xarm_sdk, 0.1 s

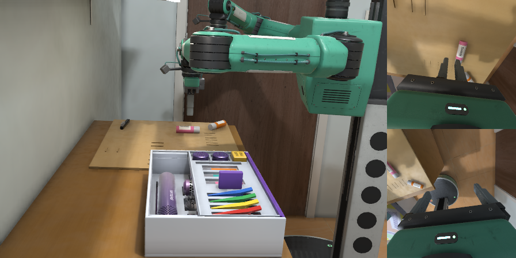R 458 -253 241, 0 0 -100, 0 -100 0, 110. L 514 85 96, 0 1 -100, 20 -98 -1, 17. Base. Camera 338 1508 448, 11 -95 -28, -99 -12 5
right.set_servo_cartesian([458.0, -253.4, 241.1, 179.9, -0.3, 0.1])
right.set_gripper_position(850)
left.set_servo_cartesian([513.7, 84.8, 96.2, -179.4, 0.2, 11.3])
left.set_gripper_position(133)
base.move(0.0, 0.0, 0.0)

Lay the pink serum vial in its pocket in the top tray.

right.set_servo_cartesian([458.3, -253.8, 241.5, 180.0, -0.3, 0.0])
left.set_servo_cartesian([523.2, 57.4, 92.1, -179.7, -0.1, 11.3])
